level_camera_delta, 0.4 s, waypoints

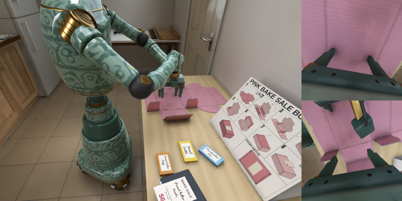R 123 496 765, 1 100 0, 100 -1 10, 91. L 123 588 917, 0 100 0, -100 0 -9, 100. Base. Camera 603, 1 57 82, 100 -1 0

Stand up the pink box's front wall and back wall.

R433499488500495501500 L499507501500500500501 B500500500
